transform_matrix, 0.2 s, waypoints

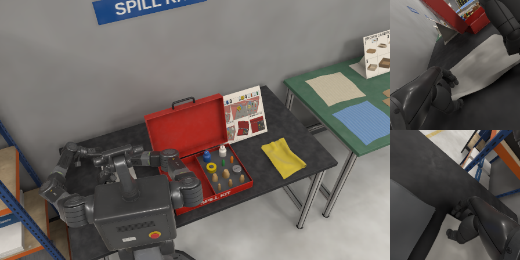R 377 192 24, 5 -20 -98, -14 97 -21, 39, tips 15 20 124, 23 73 125, 7 74 126, -10 40 66, -22 39 60. L 565 233 25, 5 -20 -98, -21 95 -21, 38, tips 15 -20 124, 23 -73 125, 7 -73 125, -10 -41 66, -21 -39 60. Base. Camera -711 -173 1484, 70 -8 -71, -17 -98 -5
right matrix: -0.989 -0.141 0.047 0.377 -0.147 0.968 -0.201 0.192 -0.017 -0.206 -0.978 0.024; gripper: 0.039; thumb: 0.015 0.020 0.124; index: 0.023 0.073 0.125; middle: 0.007 0.074 0.126; ring: -0.010 0.040 0.066; little: -0.022 0.039 0.060
left matrix: -0.976 -0.211 0.050 0.565 -0.217 0.955 -0.204 0.233 -0.005 -0.210 -0.978 0.025; gripper: 0.038; thumb: 0.015 -0.020 0.124; index: 0.023 -0.073 0.125; middle: 0.007 -0.073 0.125; ring: -0.010 -0.041 0.066; little: -0.021 -0.039 0.060
base: 0.000 0.000 0.000

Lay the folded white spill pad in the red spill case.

right matrix: -0.989 -0.140 0.047 0.374 -0.147 0.968 -0.201 0.203 -0.017 -0.206 -0.978 0.026; gripper: 0.038
left matrix: -0.976 -0.211 0.050 0.562 -0.217 0.955 -0.204 0.244 -0.005 -0.210 -0.978 0.026; thumb: 0.015 -0.021 0.124; index: 0.024 -0.074 0.125; middle: 0.006 -0.073 0.125; ring: -0.010 -0.041 0.065; little: -0.022 -0.039 0.059
